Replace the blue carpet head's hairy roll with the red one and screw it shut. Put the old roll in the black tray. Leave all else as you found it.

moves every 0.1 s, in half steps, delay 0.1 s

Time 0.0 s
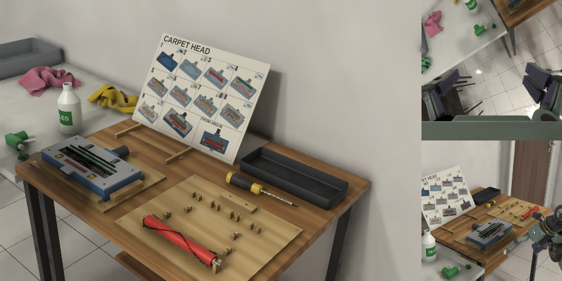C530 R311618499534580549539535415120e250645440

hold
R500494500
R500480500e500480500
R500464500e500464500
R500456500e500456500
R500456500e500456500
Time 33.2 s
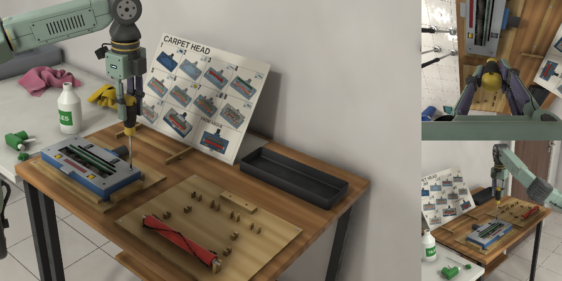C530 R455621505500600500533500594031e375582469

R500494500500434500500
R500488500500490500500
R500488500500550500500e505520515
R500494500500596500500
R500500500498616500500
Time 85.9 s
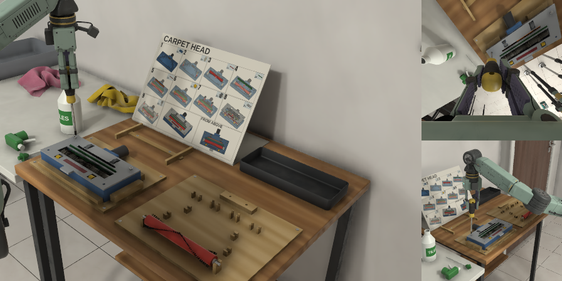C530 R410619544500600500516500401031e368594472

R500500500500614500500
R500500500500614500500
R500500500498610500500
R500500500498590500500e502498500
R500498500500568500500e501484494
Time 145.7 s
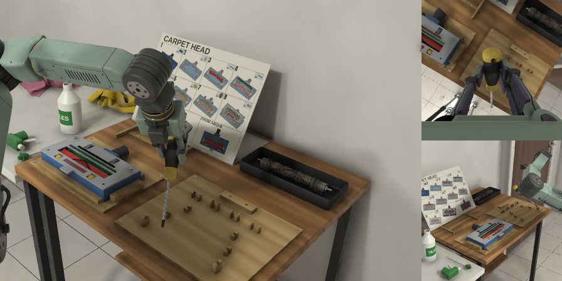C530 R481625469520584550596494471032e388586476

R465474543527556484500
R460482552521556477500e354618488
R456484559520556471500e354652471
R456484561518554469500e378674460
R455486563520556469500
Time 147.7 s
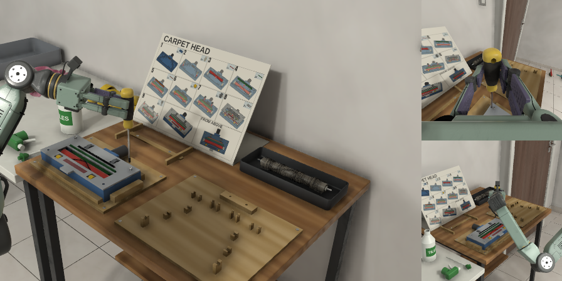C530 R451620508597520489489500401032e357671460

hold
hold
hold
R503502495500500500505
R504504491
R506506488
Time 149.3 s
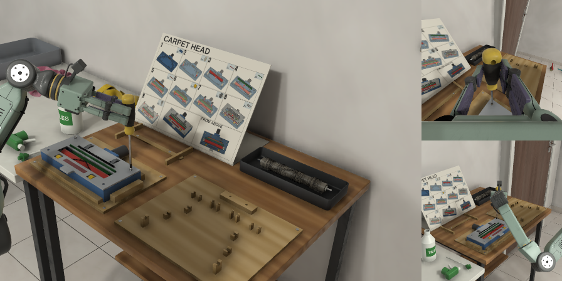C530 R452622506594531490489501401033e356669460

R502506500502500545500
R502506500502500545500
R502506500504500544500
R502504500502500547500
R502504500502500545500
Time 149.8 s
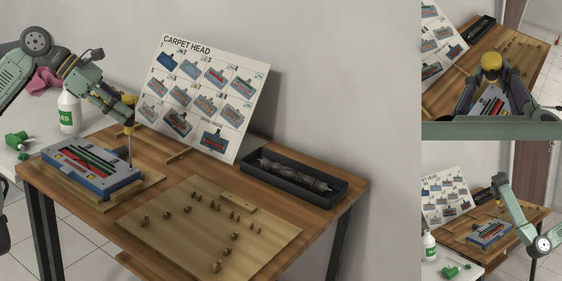C530 R452622506573568493489501401032e354640470

R502504500502500545500
R502504500504500544507
R502504500504500544500e528412516
R504504499504500544500e526390504
R504506499504500544500e523378493
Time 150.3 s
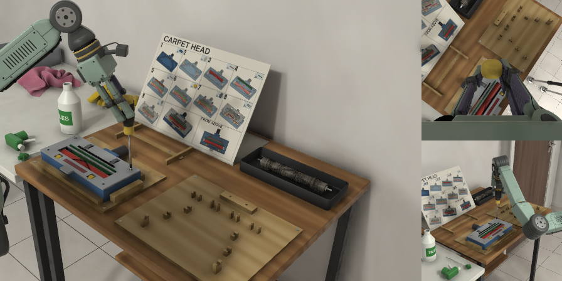C530 R453621505542590495488500401032e360615474

R502506500504500544500e536394494
R502508502506498544500
R502508502506498544500
R500508502504500538500
R500508502503500530500
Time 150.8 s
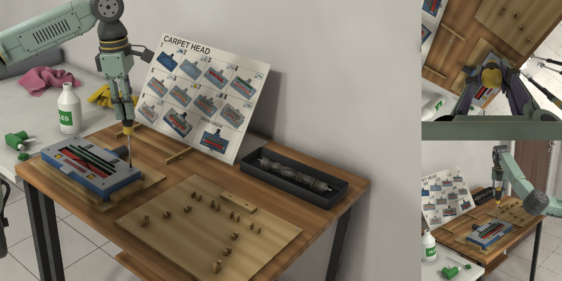C530 R454621505510599499489500401032e369597474

R498508502502500518500
hold
hold
R500508502
hold
hold
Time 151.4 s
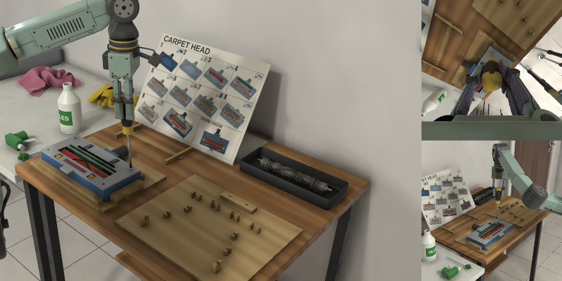C530 R454621505500600499488499401032e375592475

R500506502502522500490
R500504502502550500500
R500504502502576500500e500498498
R500504502500594500500e500496498
R500504500500602500500e500496498
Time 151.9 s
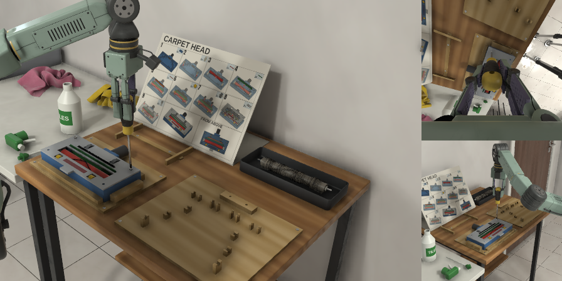C530 R454621505500600500457500410031e376593475

R502504500500602500500e500500500
R500504500500602500500e500506502
R500504500500604500500e500498500
R500504500500606500500
R500504498500606500500e500496498
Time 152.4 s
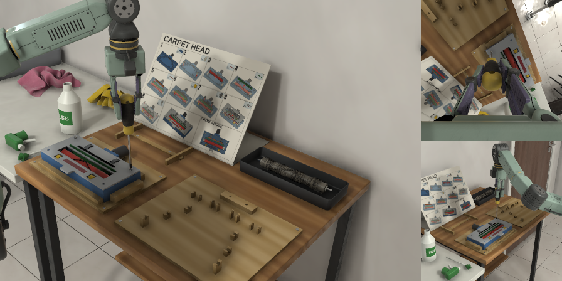C530 R454621506500600500402500481031e375592475

R500504500498606502500
R500504498498606502500e506514509
R500504500498610502500e503504503
R498502498498608502500e500500500
R498496498498568502500
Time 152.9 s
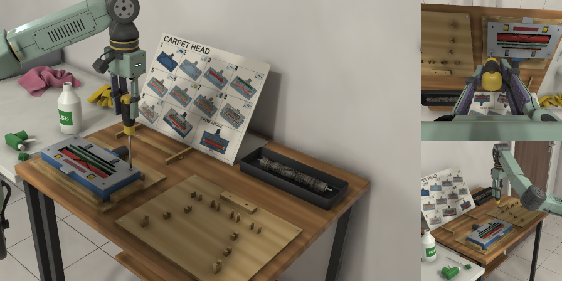C530 R454621506501600501430500571031e376594476

R498488500498522502500
R500488500498500502500
hold
hold
hold
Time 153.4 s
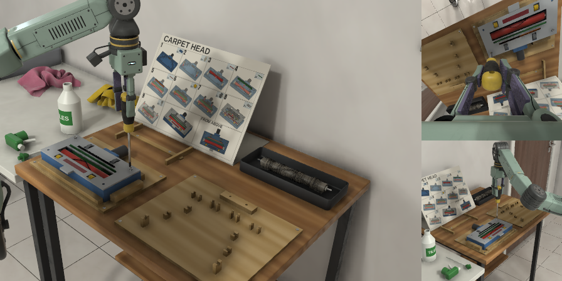C530 R454619505500600500453500588031e377593476

R498498500500450500500
R498498500500400500500
R500498500500384500500e491460477
R500500500500386500500
R500500500502384500500
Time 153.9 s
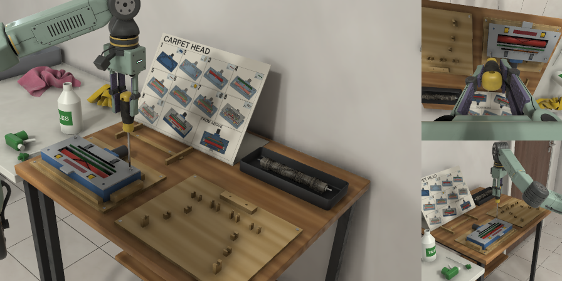C530 R454619505500600500413500549031e376588473

R500500500502386500500e497484488
R500498500500386500500
R500498500500388498500e500498500
R500498500500388500500e498500500
R500502500500386500500e499506504
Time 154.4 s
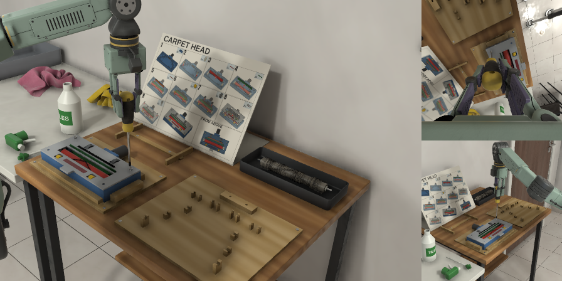C530 R454619505500600500415500448031e375583470

R500500500500386500500e500504502
R500500500500384500500e500502500
R500498500500384500500e500496498
R500498500500384500500e500496498
R500500500500384500500e500502502
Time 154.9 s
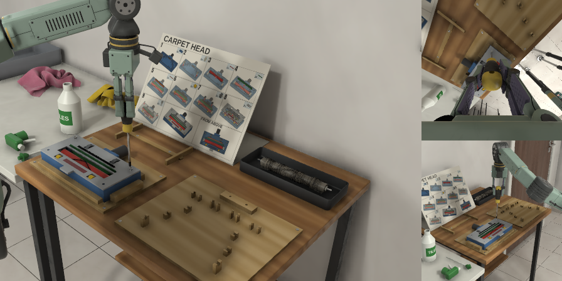C530 R454619505500600500514500401031e375583470

R500500500500386500500e500500498
R500500500500388502500e500502502
R500500500500386502500e500500500
R500500500500388500500e500502502
R500500500500386500500e500498498
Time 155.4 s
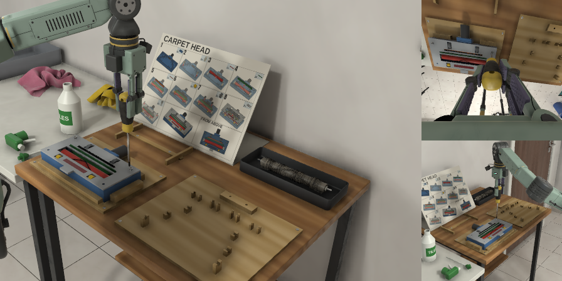C530 R454619505500600500589500454031e375583470

R500498500500384500500e500498498
R500498500500390500500e500500500
R500500500500410500500e501506504
R500500500500434500500
R500500500500464500500
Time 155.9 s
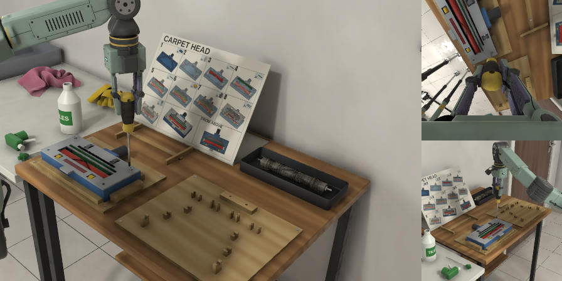C530 R454619506500600500587500549031e375583470

hold
hold
R502502500
R504502499
R504504499
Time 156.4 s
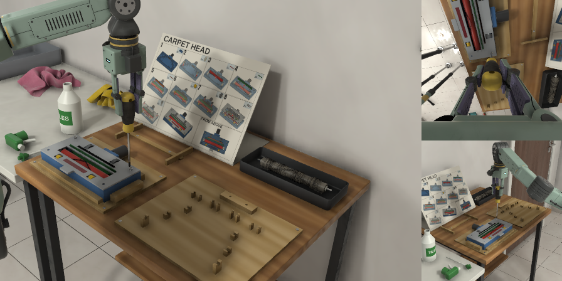C530 R454619506500600500579500562031e375583469

R502506500
R500508500500510500500
R500508500500528500500
R500506500500564502500
R500504500500598502500
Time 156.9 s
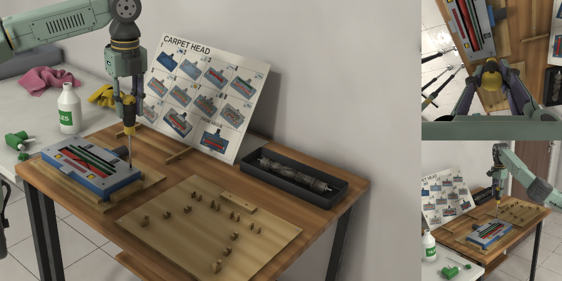C530 R455621505500600500584500554031e375584470

R500504500500616500500
R498504500500618500500e505546523
R498504500500618500500e503524512
R498504502500616500500e501510506
R498504500500618502500e500496498
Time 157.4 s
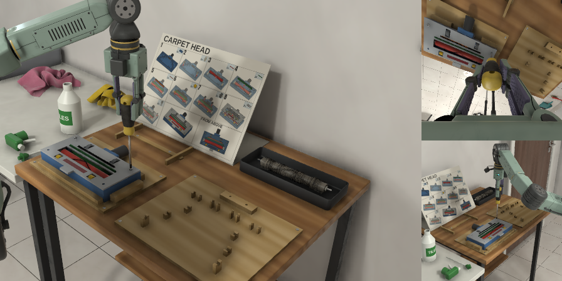C530 R455621505500600500591500460031e376592475

R500504500500616502500e500500500
R498504500500616502500e500504502
R498504502500616502500e500502502
R498504502500618500500e500498500
R500504502500618500500e500498498
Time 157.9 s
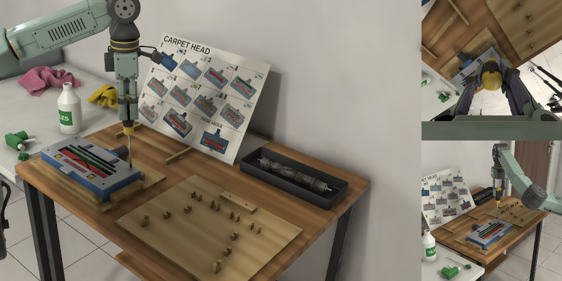C530 R454621505501600500508500400031e376593475

R500504500502618502500e500498498
R500504500502618502500e500500500
R500504502500616500500e501508504
R500504502500614500500e500500500
R500504500500616500500e500502500
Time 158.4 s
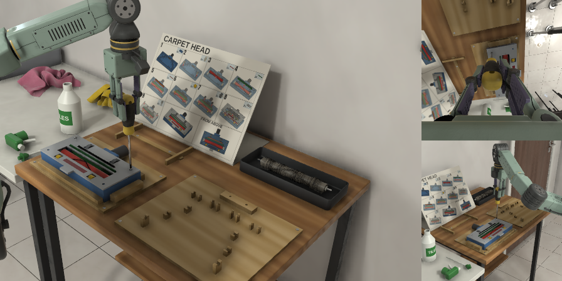C530 R454621505500600500415500447031e376593475

R500504500500620500500e497496497
R500504500500618500500e498502500
R500504500500616500500e498498498
R502504500500618500500
R502502500500612500500e507520511
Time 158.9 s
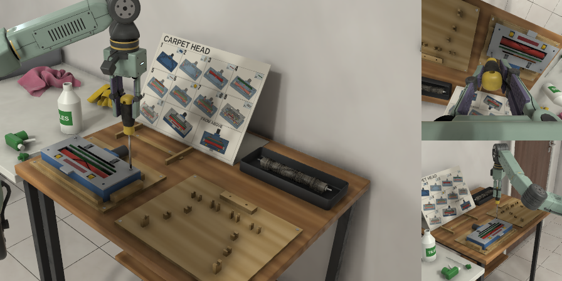C530 R454621505500600500412500548031e376592475

R502496500500570500500
R500488500498514500500
R500488500500450500500
R500494500500404500500
R498498500500386500500
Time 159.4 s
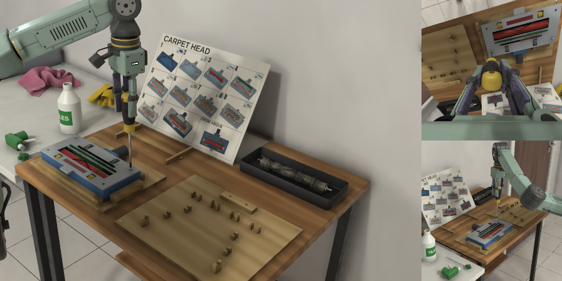C530 R455619505500600500435500576031e377593476

R500498500500384500500
R500500500502388500500
R500500500502384500500
R500498500500386498500e496474484
R500498500500388498500e499494496
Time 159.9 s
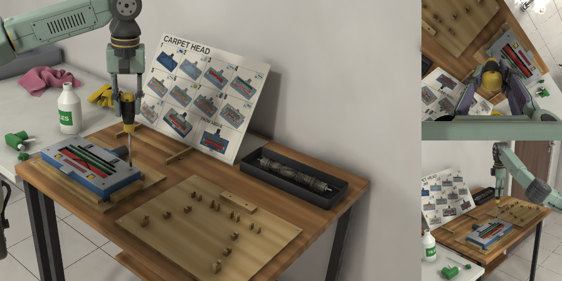C530 R454619505500600500405500470031e375583470

R500500500500386500500e498502500
R500500500500388500500e500500500
R500500500500388500500e500496498
R500500500500388500500e500496498
R500500500500386500500e500504502
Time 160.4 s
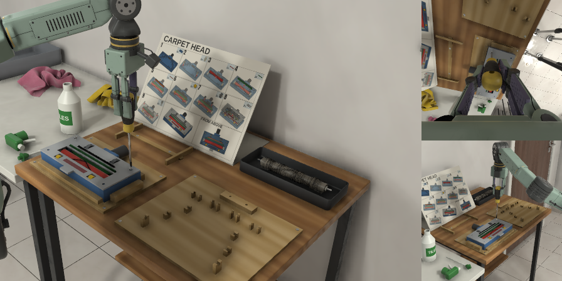C530 R454619505500600500468500405031e375583470

R500498500500384500500e500500500
R500498500500384500500e500504502
R500498500500386500500e502494498
R500502500500386500500e500500500
R500500500500384502500e500498500
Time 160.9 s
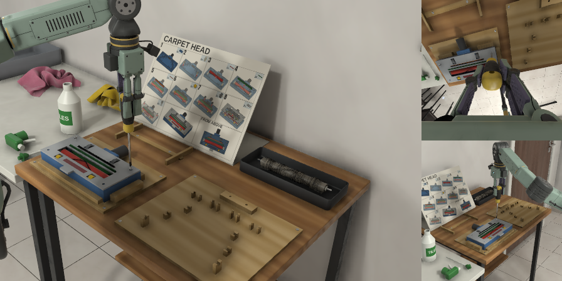C530 R454619505500600500566500425031e375583470

R500500500500388500500e500502502
R500498500500384500500e500498498
R500500500500384500500e500506502
R500500500500390500500e500500500
R500500500500410500500e500498498
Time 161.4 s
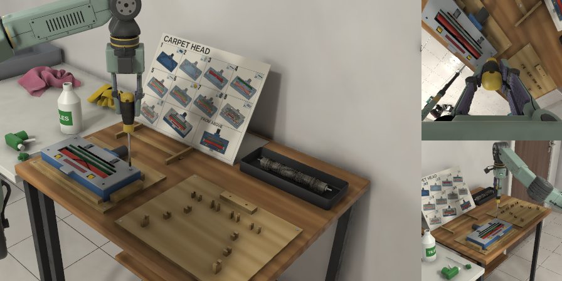C530 R454619505500600500595500531031e375583470

R500498498500434500500e501506504
R500500500500464500500
R500500500
hold
R500498500500500500500
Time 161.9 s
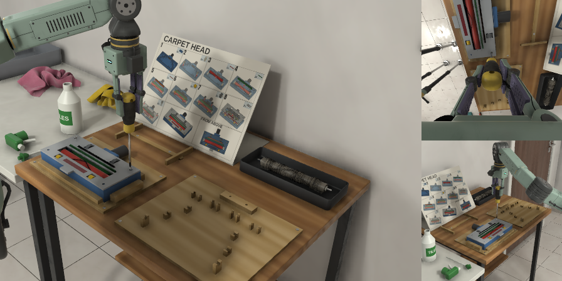C530 R454619505500600500575500567031e375584470

R500500500
R500504500
R500508500500502500500
R500510500500512500500
R500510500500528500500
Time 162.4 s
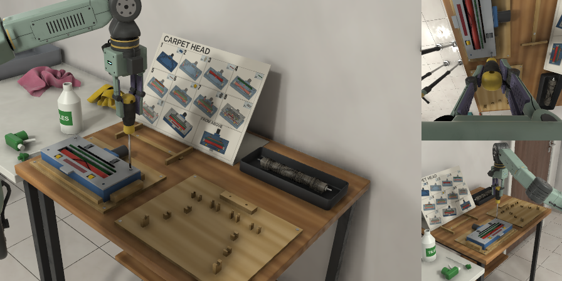C530 R455621505500600500577500564031e375585471

R500506500500564500500e502530518
R500504500498598502500
R500504500498616502500
R498504500498618500500e502522510
R498504500498618500500e501510504
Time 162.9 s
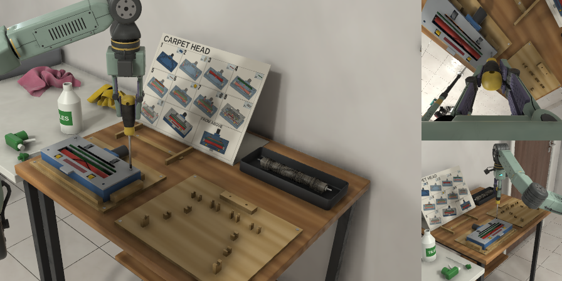C530 R455621505500600500600500496031e376591474

R498504500500620500500e500500500
R500504500500620502500e500502502
R500504500500620502500e503506503
R498504502500618502500e500500500
R498504502500618502500e500502500
